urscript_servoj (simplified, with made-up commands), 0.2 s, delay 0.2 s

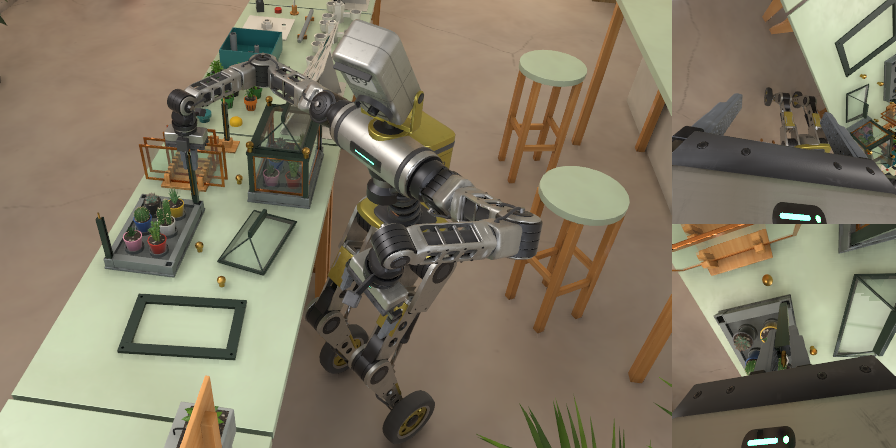R joints 37 89 -36 101 -91 91 147, 360 -480 182, 0 0 -100, -71 71 0, 16. L joints -35 117 51 83 -54 100 -162, 419 375 382, 0 -26 -97, 0 -97 26, 110. Torso joints 398. Base. Camera 994 979 1315, -48 -58 -66, -79 61 4
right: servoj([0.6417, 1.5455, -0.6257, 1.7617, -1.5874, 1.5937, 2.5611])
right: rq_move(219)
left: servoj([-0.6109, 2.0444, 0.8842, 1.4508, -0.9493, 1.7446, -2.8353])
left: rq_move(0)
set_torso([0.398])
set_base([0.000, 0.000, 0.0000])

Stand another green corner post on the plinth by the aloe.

right: servoj([0.6284, 1.5756, -0.6352, 1.7809, -1.5626, 1.5558, 2.5712])
right: rq_move(255)
left: servoj([-0.6119, 2.0452, 0.8842, 1.4498, -0.9490, 1.7442, -2.8357])
set_base([0.000, 0.000, -0.0001])
